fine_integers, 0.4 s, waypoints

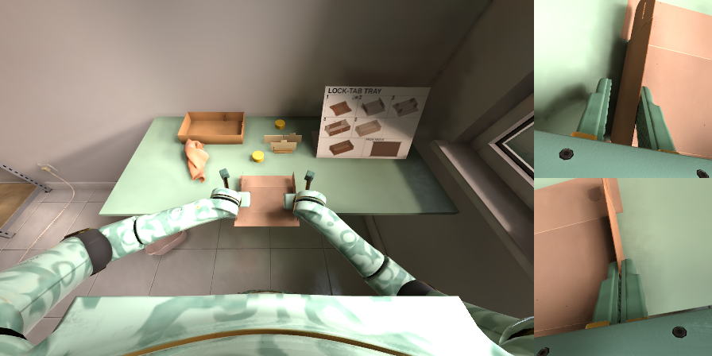R 460 -109 802, 58 1 -81, 0 -100 -1, 0. L 466 110 803, 57 -1 -82, -1 -100 1, 24. Base. Head 0 54. Camera 128 0 1393, 58 0 -81, 0 -100 0
46020,-10911,80183,-29803,30,-9530,28,46554,10996,80324,29841,-41,9419,2403,0,0,0,5,9484

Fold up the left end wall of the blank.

46042,-10950,79854,-29839,38,-9456,380,46586,11024,80261,29849,-35,9398,803,1,7,2,-1,9484
